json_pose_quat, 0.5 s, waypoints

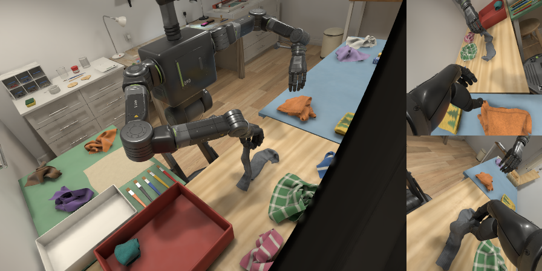R 384 -34 954, 0 0 -100, -21 98 0, 3, tips 15 41 122, 21 59 125, 4 59 125, -13 54 122, -28 57 109. L 331 375 1002, 4 -7 -100, -47 88 -8, 44, tips 15 -17 124, 21 -76 126, 4 -77 125, -13 -77 122, -28 -79 109. Base. Camera 843 -561 1619, -63 44 -64, 68 72 -17
{"right": {"position": [0.384, -0.034, 0.954], "rotation": [0.001, 0.105, -0.994, 0.000], "gripper": 0.003, "thumb": [0.015, 0.041, 0.122], "index": [0.021, 0.059, 0.125], "middle": [0.004, 0.059, 0.125], "ring": [-0.013, 0.054, 0.122], "little": [-0.028, 0.057, 0.109]}, "left": {"position": [0.331, 0.375, 1.002], "rotation": [0.011, -0.244, 0.969, -0.040], "gripper": 0.044, "thumb": [0.015, -0.017, 0.124], "index": [0.021, -0.076, 0.126], "middle": [0.004, -0.077, 0.125], "ring": [-0.013, -0.077, 0.122], "little": [-0.028, -0.079, 0.109]}, "base": [0.000, 0.000, 0.000]}

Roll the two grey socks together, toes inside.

{"right": {"position": [0.389, 0.011, 0.920], "rotation": [0.000, 0.048, -0.999, 0.001], "gripper": 0.000, "thumb": [0.017, 0.050, 0.119], "index": [0.021, 0.051, 0.123], "middle": [0.004, 0.056, 0.123]}}
